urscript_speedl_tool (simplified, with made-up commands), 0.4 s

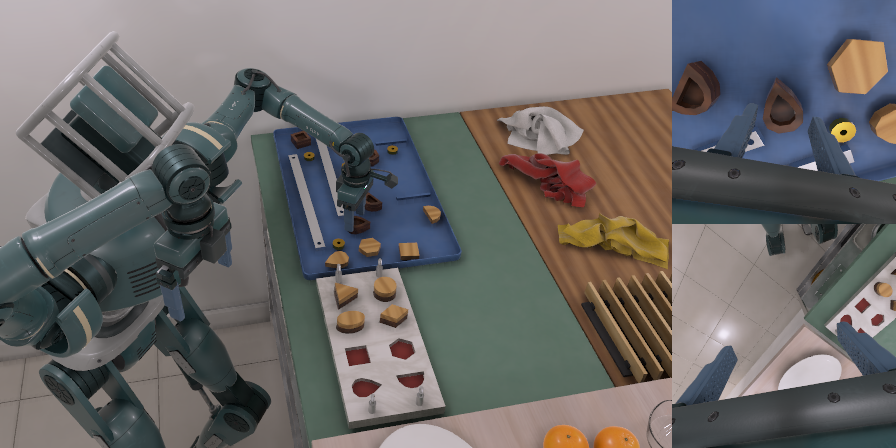R -195 796 728, 0 100 0, 47 0 88, 110. L 51 1199 1316, 0 100 0, -42 -1 -91, 57. Base. Camera 1239, 0 68 73, 100 0 0

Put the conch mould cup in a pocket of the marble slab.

right: speedl(in_tool([0.000, 0.000, 0.000, 0.00, 0.00, 0.00]), a=5)
right: rq_move(0)
left: speedl(in_tool([0.001, 0.001, 0.022, 0.00, 0.00, 0.00]), a=5)
left: rq_move(124)
set_base([0.000, 0.000, 0.000])
